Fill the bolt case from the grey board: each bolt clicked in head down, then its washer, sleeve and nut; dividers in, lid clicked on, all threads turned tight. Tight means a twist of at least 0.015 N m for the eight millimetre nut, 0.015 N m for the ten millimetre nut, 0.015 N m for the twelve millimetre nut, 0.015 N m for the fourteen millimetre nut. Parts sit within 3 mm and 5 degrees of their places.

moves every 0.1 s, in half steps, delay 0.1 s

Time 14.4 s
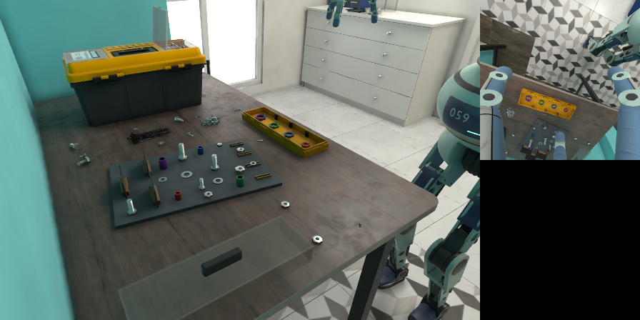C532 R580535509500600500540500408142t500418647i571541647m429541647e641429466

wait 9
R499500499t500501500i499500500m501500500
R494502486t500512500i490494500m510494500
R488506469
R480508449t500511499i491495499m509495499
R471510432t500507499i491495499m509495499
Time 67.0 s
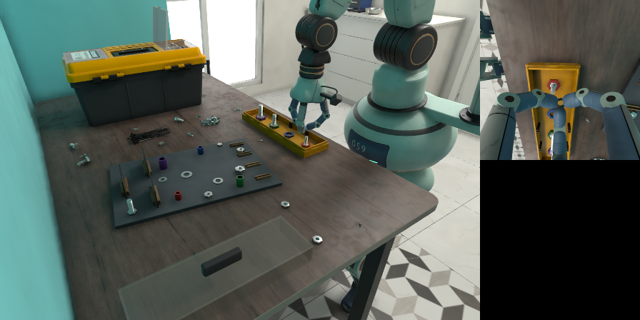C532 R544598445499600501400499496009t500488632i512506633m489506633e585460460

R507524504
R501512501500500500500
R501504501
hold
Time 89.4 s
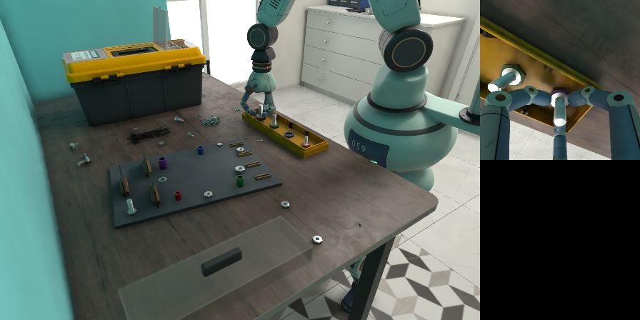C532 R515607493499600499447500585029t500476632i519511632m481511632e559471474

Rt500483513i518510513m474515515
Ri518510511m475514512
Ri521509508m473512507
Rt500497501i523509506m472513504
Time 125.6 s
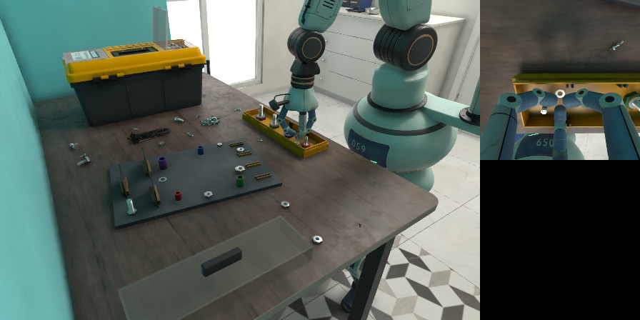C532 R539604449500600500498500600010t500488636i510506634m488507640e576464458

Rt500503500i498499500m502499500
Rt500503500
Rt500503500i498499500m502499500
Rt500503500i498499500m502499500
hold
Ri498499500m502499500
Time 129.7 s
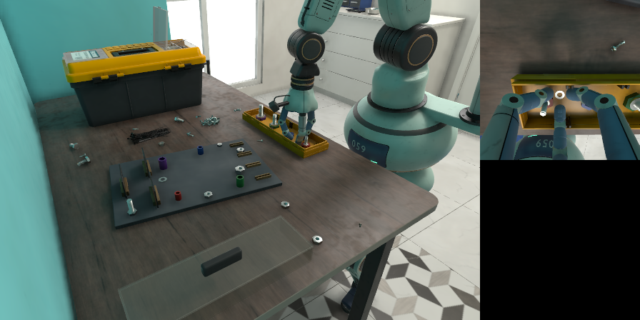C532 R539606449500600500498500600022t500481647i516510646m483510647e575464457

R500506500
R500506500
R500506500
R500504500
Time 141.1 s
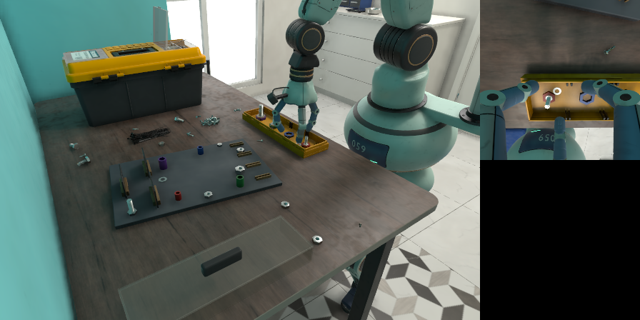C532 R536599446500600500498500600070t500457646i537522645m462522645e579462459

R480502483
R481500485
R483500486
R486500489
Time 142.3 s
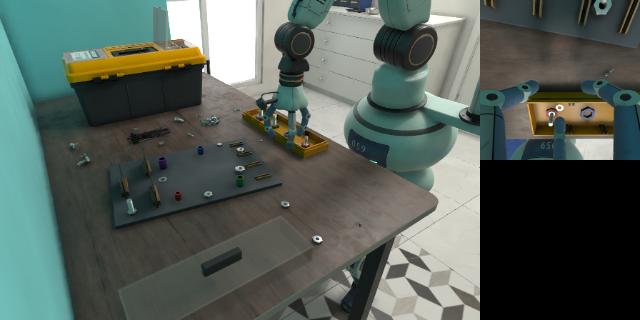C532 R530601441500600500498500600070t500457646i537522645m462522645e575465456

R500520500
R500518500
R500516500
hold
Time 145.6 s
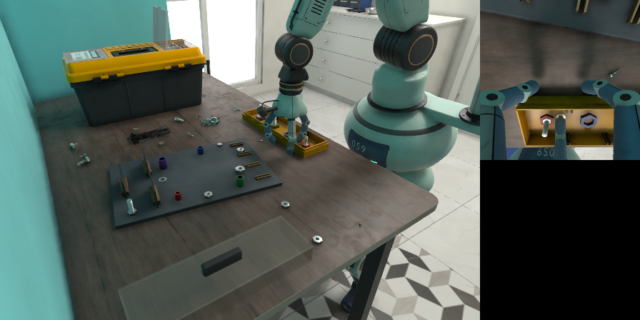C532 R531607444500600500498500600071t500457646i537522645m462523645e570467455

R500500497
R500502497
Rm501499500
R499502499
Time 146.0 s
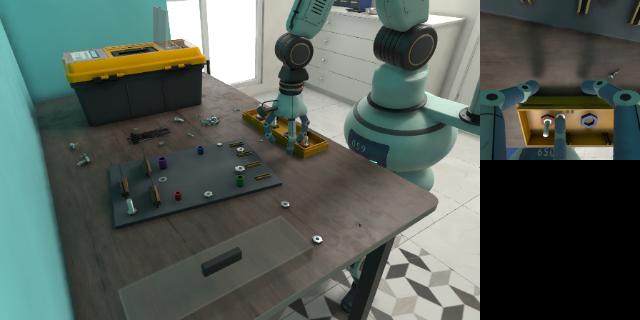C532 R531607443500600500498500600071t500457646i537522645m462522646e570467455

hold
Rm501499500
hold
Rm501499500
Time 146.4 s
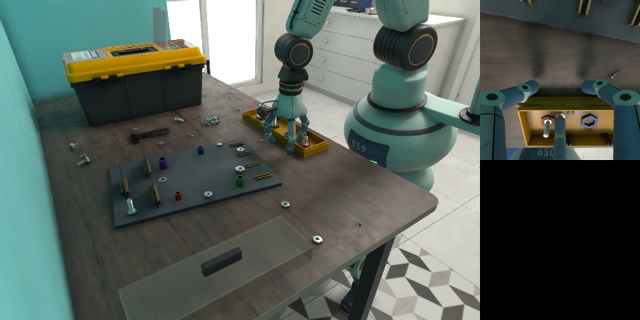C532 R531607443500600500498500600070t500457646i537522645m462522646e570467455

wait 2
R497502500
R497500500
hold
R500494500
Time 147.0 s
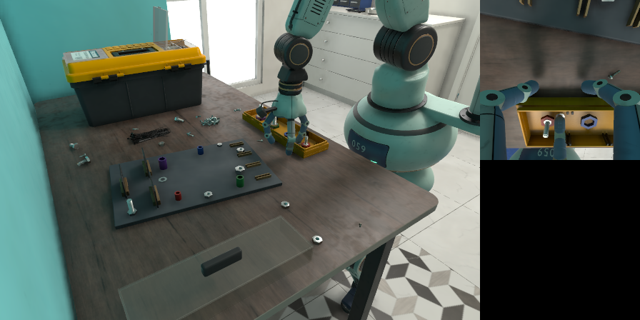C532 R530607443500600500498500600070t500457646i537522645m463521646e570467455

R500490500
hold
Rm500501500
hold
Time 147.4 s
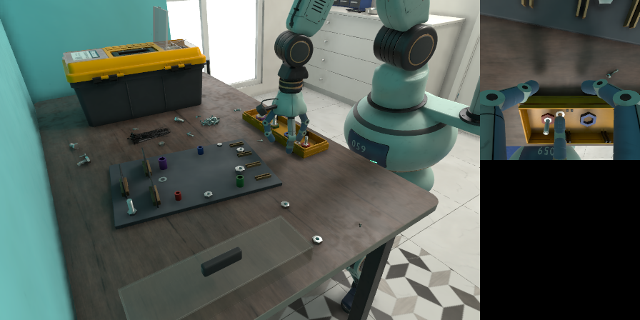C532 R530605443500600500498500600070t500457646i537522645m463521646e571467455

hold
R500486500501500499500t500506494i490494487m510494487
R501474501501500496500t500511489
R509476506501500496500t500511488i491495489m509495489
R517484511t500509492i492495496m508495496
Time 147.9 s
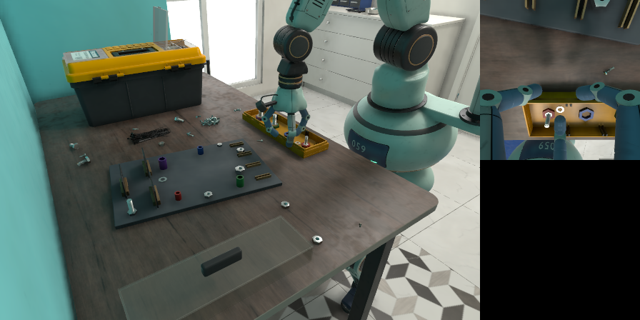C532 R531601444502600501498499600047t500467636i527516633m473516634e574465456

R524492515i490494500m508495499
R528498517t500504499i490494500m511493500
R528500517t500504500i490494500m510494500
R524502515t500506500i495497500m505497500
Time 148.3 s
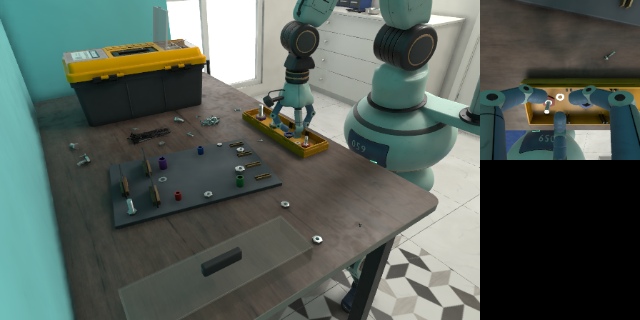C532 R536600447502600501498499600029t500473633i518510633m482510633e577463458

R518504513t500507500i496498500m504498500
R511506508t500501500i498499499m502499499
R504510504t500502498i495497497m506497497
R501512501t500505500i499500500m501500500
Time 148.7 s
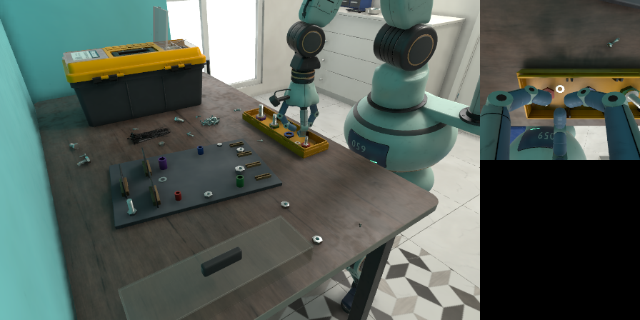C532 R539601449502600501498499600018t500478633i513507633m487507633e579462459

R500512500
R500510500t500505501m498501501
R500512500t500500499i500499499m500500499
R500512500t500502500i501500500m499500500
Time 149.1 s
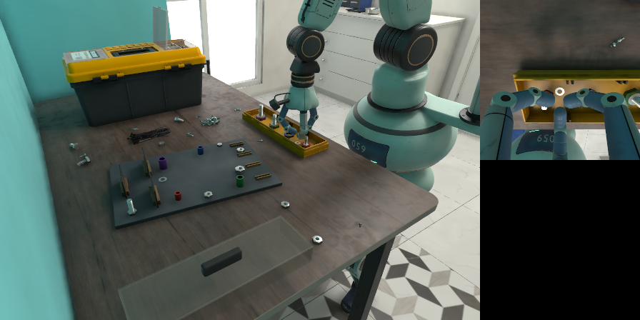C532 R540604449502600501498499600013t500484633i512507633m488507632e576464458

R500510500t500502500
R500510500
R500510500
R500510500
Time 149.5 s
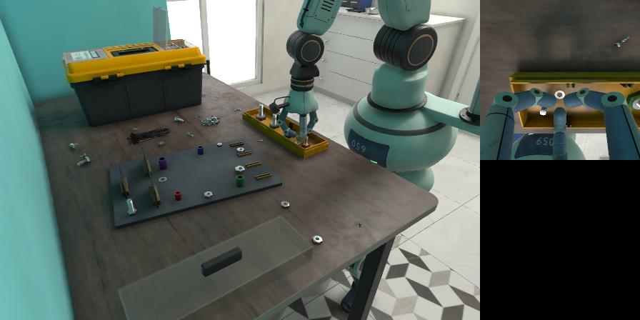C532 R539606449502600501498499600013t500486633i512507632m488507633e574465457

R500508500
R500506500
R500504500
hold
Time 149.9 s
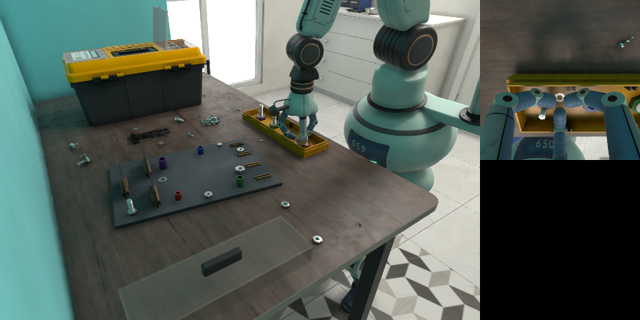C532 R539608449502600501498499600013t500486633i512507632m488507633e572466456

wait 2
R500502500
R500504500
R500504500
R499506499499500501500
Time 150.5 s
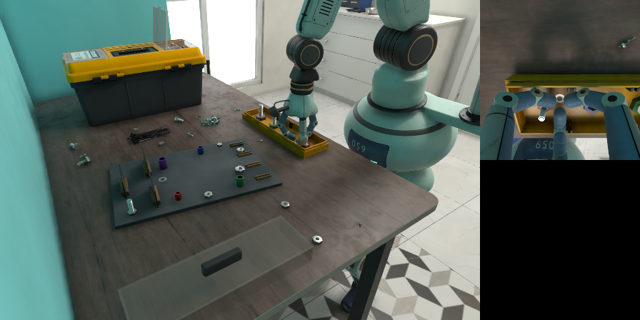C532 R539609449502600501498499600013t500486633i512507632m488507633e571466456

R499506499
R500506500
R500506500
R500506500
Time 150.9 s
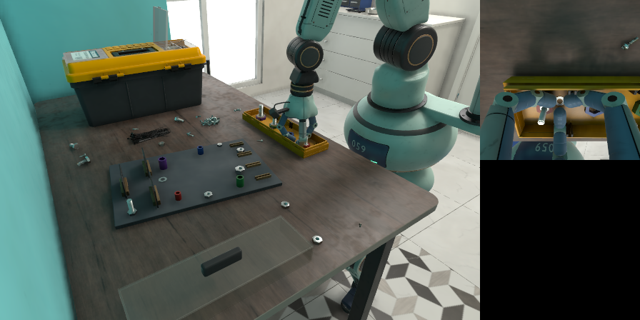C532 R539610449502600500498500600013t500486633i512507632m488507633e570467456

R500504500
R500504500
R500506500
R500500500
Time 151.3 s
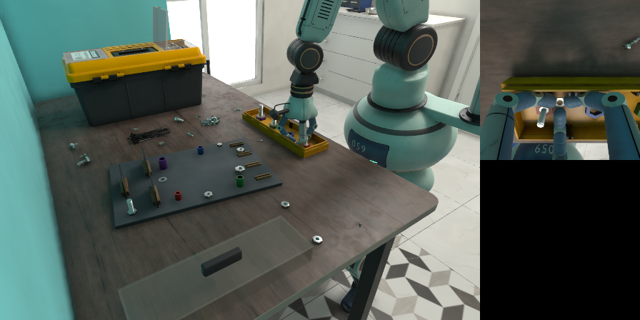C532 R539611449502600500498500600012t500486632i512507632m488507632e570467456

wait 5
R500502500
hold
hold
Rt500504500i496497500m504498500
hold
R500502500t500505500m504498500
R500504500t500501499i498499498m503499498
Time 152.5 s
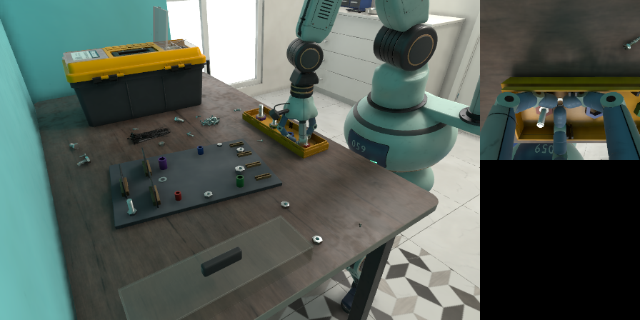C532 R539611449502600500498500600010t500487633i511507633m489506633e570467456

Rt500503497i495497496m505497496
hold
Rm505497496
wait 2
R500494500
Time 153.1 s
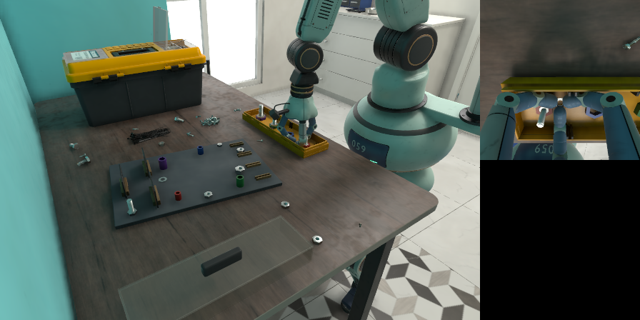C532 R539611449502600500498500600010t500487633i511506633m489506633e570467456

R500482500
R500466500500502500500
R501458499500508503500
R504462496500518503500
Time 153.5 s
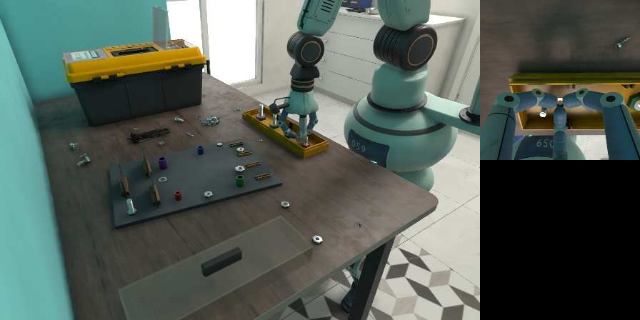C532 R539605449501600500499500600010t500487633i511506633m489506633e574465457

R510474493500528500500
R517486489500532500500
R524498484500530500500
R520508486500526500500
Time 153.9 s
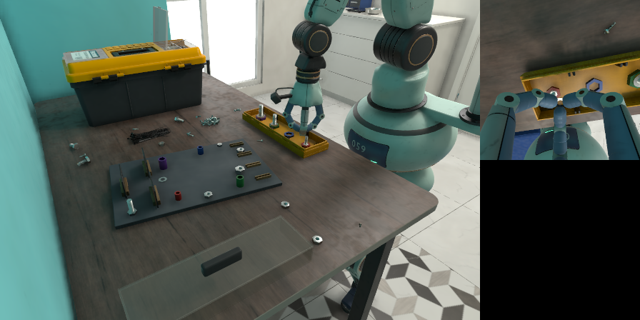C532 R542601447500600500519500598010t500487633i511506633m489506633e581461459

R511512491499522499500
R504508496
R501502499500504500500
hold
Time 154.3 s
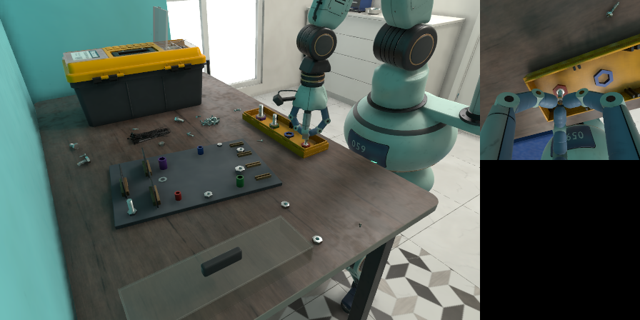C532 R545602445501600500532500595010t500487633i511506633m489506633e581462458

hold
R501502501
hold
R501504501
hold
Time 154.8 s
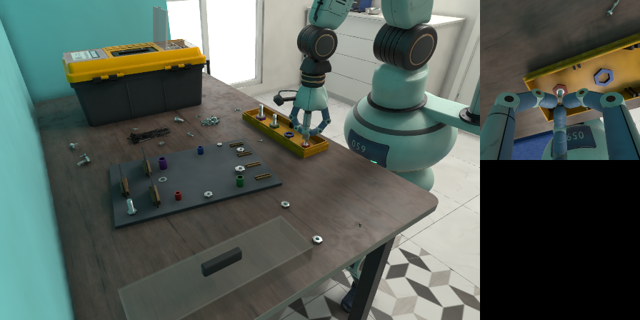C532 R545603445501600500532500595010t500487633i511506633m489506633e581462458

R500502500
hold
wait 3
R500502500
R500504500
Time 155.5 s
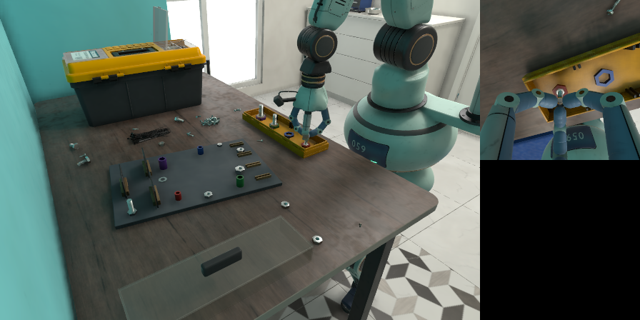C532 R545603445501600500532500595010t500487633i511506633m489506633e580462458

hold
R500502500
R500504500
hold
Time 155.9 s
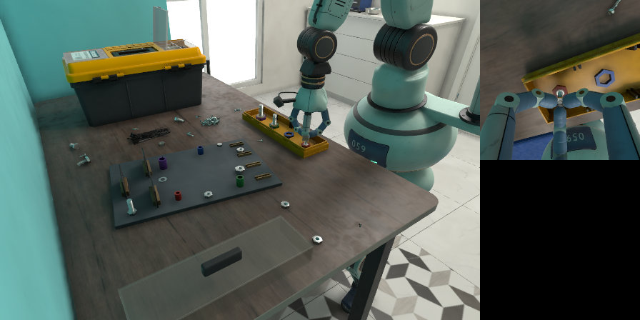C532 R545604445501600500532500595010t500487633i511506633m489506633e579462458

hold
hold
R500504500
R500508500
R500510500
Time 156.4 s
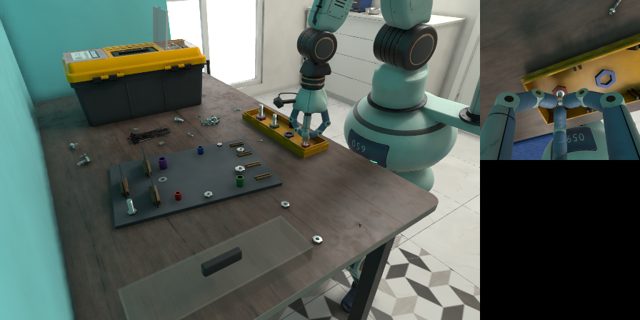C532 R545604445501600500532500595010t500487633i511506633m489506633e579463457

R500510500
R500510500
Ri494498496m504496497
R500502500
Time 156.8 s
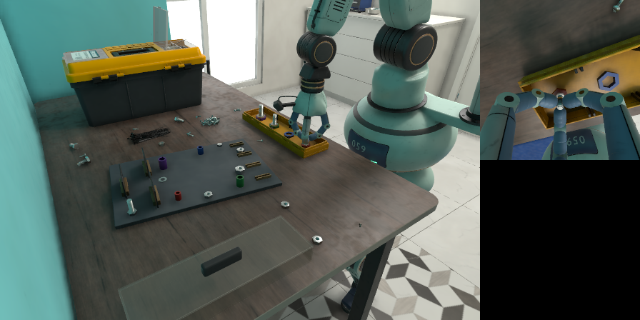C532 R545607445501600500532500595010t500487633i511506633m489506633e576464456

hold
hold
Rt500502499i497499498m503499498
Rt500501500i500500501m501500500
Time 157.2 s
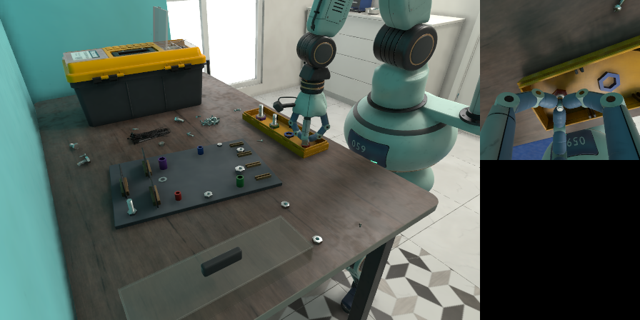C532 R545607445501600500532500595010t500487633i511507632m488506633e576464456

Rt500498500i502501500m498501500
Rt500495500i504502500m496502500
Rt500494500i505503500m494503500
Ri504502500m496503500
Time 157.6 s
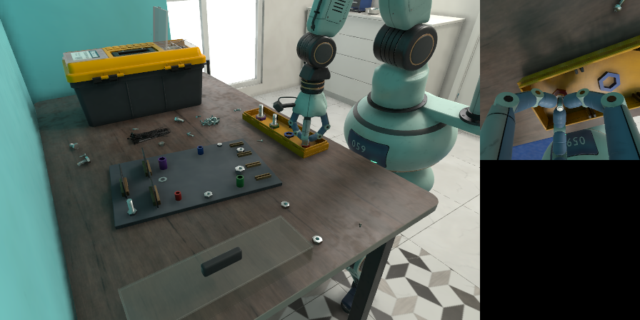C532 R545607445501600500532500595013t500485633i512507633m487507633e576464456

hold
hold
R500492500
R500476500
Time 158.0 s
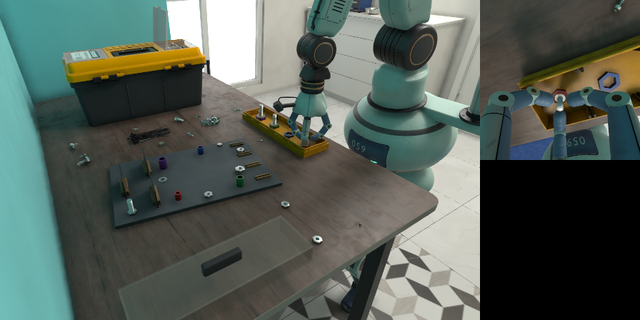C532 R545607445501600500532500595022t500481633i516509633m483509633e577464456

R494456494
R483442486500498500500
R460444472500496500500
R436462454500496500500
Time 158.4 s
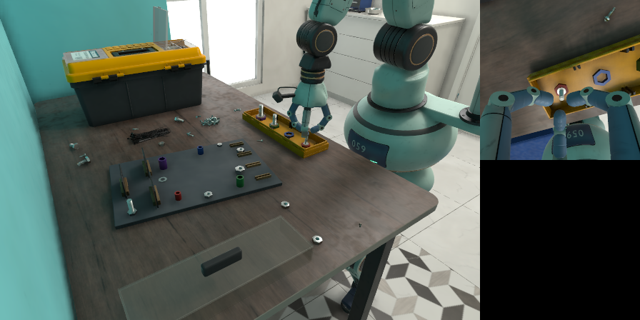C532 R542597443500600500531500595022t500481633i516509633m483509633e585460460

R420482441500494500500
R416494437500494500500
R416500437500496500500
R415500439499496501500
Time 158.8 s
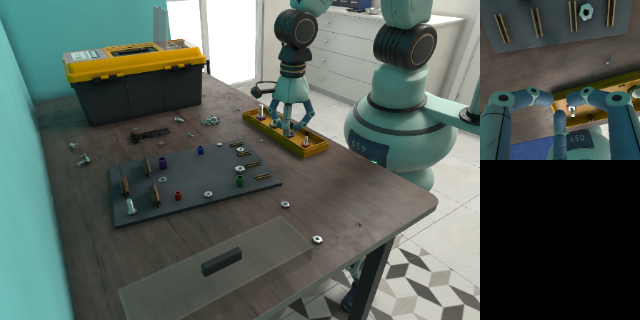C532 R527593433501600500528500596022t500481633i516509633m483509633e578463456

R416500440499494501500
R417502439
R416502437499496501500
R415500439499494501500
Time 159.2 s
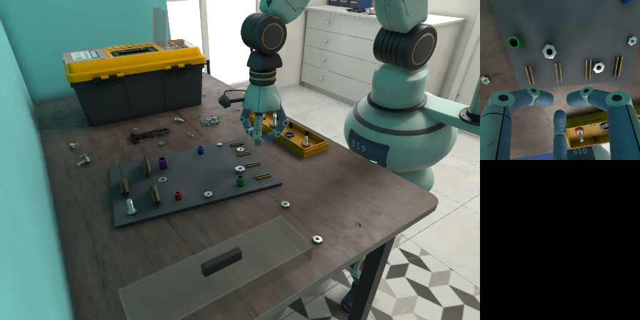C532 R507593418501600500524500597022t500481633i516509633m483509633e563474447

R415500439500494503500
R417502439500496503500
R417502439499496501500
R415500439499494501500
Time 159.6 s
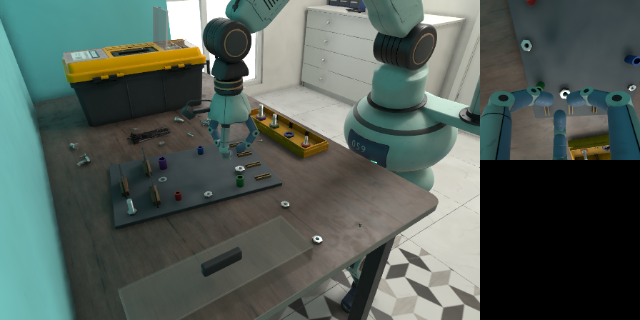C532 R488593404500600500520500598022t500481633i516509633m483509633e551487439

R419502440499494501500
R423504444499496501500
R433504451499496501500
R446506461
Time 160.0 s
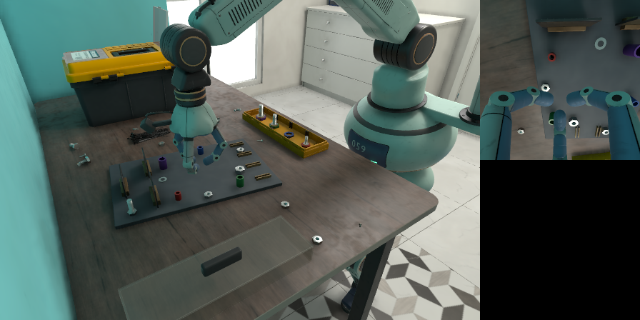C532 R473593393501600500517500599022t500481633i516509633m483509633e543500434

R460510472500498503500
R476512482
R487510490
hold
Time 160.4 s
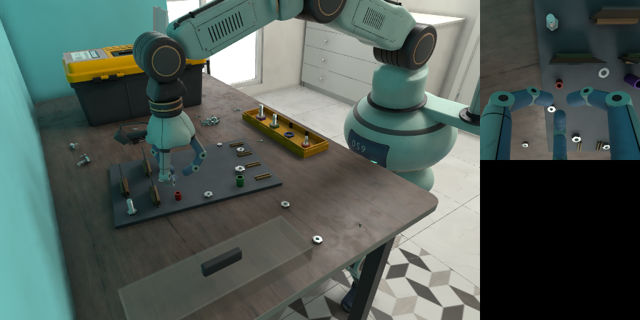C532 R464595387500600500515500599022t500481633i516509633m483509633e537514430

hold
hold
R500516500
R500536500
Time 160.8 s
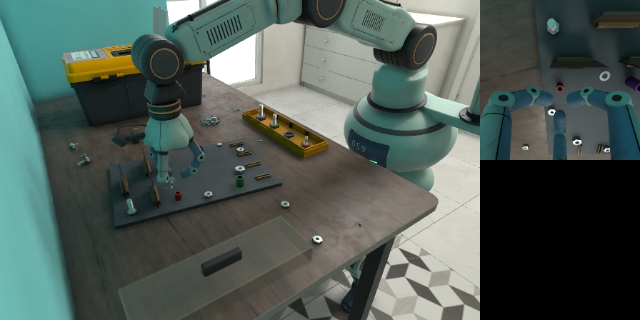C532 R463596387500600500515500599022t500481633i516509633m483509633e537515429

R500548500
R501552501
R500540500
R500528500
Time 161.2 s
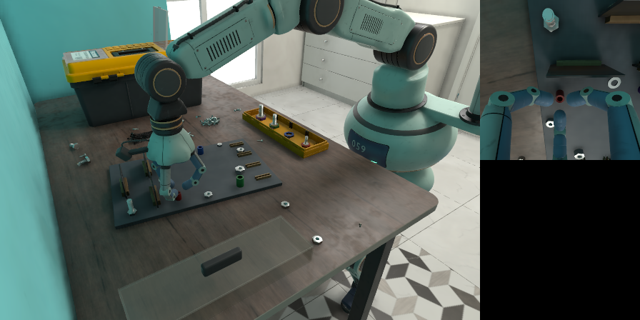C532 R463605387500600500515500599022t500481633i516509633m483509633e536519429

R500514500
hold
hold
Rt500506500i496497500m505497500
